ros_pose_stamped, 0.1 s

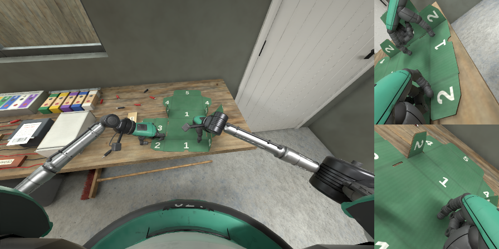R 444 -39 16, -3 10 -100, 97 23 0, 51, tips 14 1 124, 14 91 125, 6 44 74, -10 40 66, -21 39 60. L 396 168 -1, 3 -8 -100, -26 96 -9, 32, tips 15 -15 107, 16 -79 109, 6 -44 74, -10 -40 66, -22 -39 60. Base. Head 1 50. Camera 91 1 534, 62 1 -79, 2 -100 0
right_pose: {position: {x: 0.4442, y: -0.0389, z: 0.0163}, orientation: {x: -0.621, y: -0.782, z: -0.030, w: 0.040}}
right_gripper: {position: 0.0512}
right_thumb: {thumb_x: 0.0143, thumb_y: 0.0010, thumb_z: 0.1245}
right_index: {index_x: 0.0143, index_y: 0.0908, index_z: 0.1251}
right_middle: {middle_x: 0.0062, middle_y: 0.0436, middle_z: 0.0742}
right_ring: {ring_x: -0.0098, ring_y: 0.0399, ring_z: 0.0659}
right_little: {little_x: -0.0209, little_y: 0.0388, little_z: 0.0597}
left_pose: {position: {x: 0.3962, y: 0.1677, z: -0.0007}, orientation: {x: -0.134, y: 0.990, z: -0.043, w: 0.012}}
left_gripper: {position: 0.0315}
left_thumb: {thumb_x: 0.0148, thumb_y: -0.0148, thumb_z: 0.1075}
left_index: {index_x: 0.0155, index_y: -0.0790, index_z: 0.1091}
left_middle: {middle_x: 0.0061, middle_y: -0.0436, middle_z: 0.0744}
left_ring: {ring_x: -0.0096, ring_y: -0.0401, ring_z: 0.0660}
left_little: {little_x: -0.0216, little_y: -0.0389, little_z: 0.0599}
base: {forward: 0.0000, left: 0.0000, turn_left: 0.000}
head: {pan: 0.016, tilt: 0.866}

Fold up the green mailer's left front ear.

right_pose: {position: {x: 0.4416, y: -0.0408, z: -0.0028}, orientation: {x: -0.620, y: -0.783, z: -0.016, w: 0.047}}
right_gripper: {position: 0.0507}
right_thumb: {thumb_x: 0.0163, thumb_y: 0.0029, thumb_z: 0.1244}
right_index: {index_x: 0.0162, index_y: 0.0928, index_z: 0.1251}
right_middle: {middle_x: 0.0063, middle_y: 0.0436, middle_z: 0.0743}
right_ring: {ring_x: -0.0098, ring_y: 0.0399, ring_z: 0.0657}
right_little: {little_x: -0.0206, little_y: 0.0387, little_z: 0.0598}
left_pose: {position: {x: 0.3992, y: 0.1536, z: -0.0059}, orientation: {x: -0.134, y: 0.990, z: -0.048, w: 0.007}}
left_gripper: {position: 0.0334}
left_thumb: {thumb_x: 0.0176, thumb_y: -0.0125, thumb_z: 0.1103}
left_index: {index_x: 0.0150, index_y: -0.0789, index_z: 0.1091}
left_middle: {middle_x: 0.0061, middle_y: -0.0436, middle_z: 0.0739}
left_ring: {ring_x: -0.0096, ring_y: -0.0400, ring_z: 0.0665}
left_little: {little_x: -0.0215, little_y: -0.0389, little_z: 0.0600}
base: {forward: -0.0001, left: 0.0000, turn_left: 0.000}
head: {pan: 0.017, tilt: 0.864}
